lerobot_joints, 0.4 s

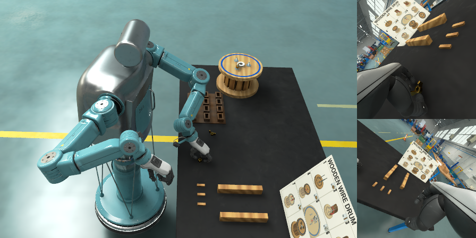R joints 105 104 -75 132 -94 75 -150, 364 -416 1105, 0 1 -100, 100 -1 0, 26, tips 16 18 124, 15 75 125, 6 43 74. L joints 79 2 -103 95 33 -82 98, 449 -72 851, 0 0 -100, -100 8 0, 18, tips 17 -24 106, 17 -70 108, 6 -44 74. Torso joints 309. Base. Camera 616 -1130 2157, -19 70 -69, 96 28 2
{"right_j1.pos": 104.9, "right_j2.pos": 104.3, "right_j3.pos": -75.2, "right_j4.pos": 132.5, "right_j5.pos": -94.2, "right_j6.pos": 75.0, "right_j7.pos": -149.8, "right_grip.pos": 27, "right_thumb_x.pos": 15.5, "right_thumb_y.pos": 18.4, "right_thumb_z.pos": 124.2, "right_index_x.pos": 15.5, "right_index_y.pos": 75.0, "right_index_z.pos": 125.3, "right_middle_x.pos": 5.9, "right_middle_y.pos": 43.4, "right_middle_z.pos": 74.3, "left_j1.pos": 79.3, "left_j2.pos": 2.4, "left_j3.pos": -102.6, "left_j4.pos": 95.1, "left_j5.pos": 33.3, "left_j6.pos": -82.2, "left_j7.pos": 98.1, "left_grip.pos": 19, "left_thumb_x.pos": 16.6, "left_thumb_y.pos": -23.8, "left_thumb_z.pos": 106.4, "left_index_x.pos": 17.1, "left_index_y.pos": -70.4, "left_index_z.pos": 107.8, "left_middle_x.pos": 6.5, "left_middle_y.pos": -43.6, "left_middle_z.pos": 73.7, "t1.pos": 308.7, "forward.pos": 0.0, "left.pos": 0.0, "turn_left.pos": 0.0}

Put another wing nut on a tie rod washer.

{"right_j1.pos": 104.9, "right_j2.pos": 104.3, "right_j3.pos": -75.2, "right_j4.pos": 132.5, "right_j5.pos": -94.2, "right_j6.pos": 75.0, "right_j7.pos": -149.8, "right_grip.pos": 26, "right_thumb_x.pos": 15.3, "right_thumb_y.pos": 18.5, "right_thumb_z.pos": 124.2, "right_index_x.pos": 15.4, "right_index_y.pos": 75.1, "right_index_z.pos": 125.3, "right_middle_x.pos": 5.7, "right_middle_y.pos": 43.5, "right_middle_z.pos": 74.2, "left_j1.pos": 78.9, "left_j2.pos": 2.3, "left_j3.pos": -102.8, "left_j4.pos": 94.7, "left_j5.pos": 32.9, "left_j6.pos": -81.9, "left_j7.pos": 98.2, "left_grip.pos": 19, "left_thumb_x.pos": 17.1, "left_thumb_y.pos": -23.6, "left_thumb_z.pos": 105.9, "left_index_x.pos": 17.2, "left_index_y.pos": -70.5, "left_index_z.pos": 107.7, "left_middle_x.pos": 6.5, "left_middle_y.pos": -43.6, "left_middle_z.pos": 73.8, "t1.pos": 308.8, "forward.pos": 0.0, "left.pos": 0.0, "turn_left.pos": 0.0}
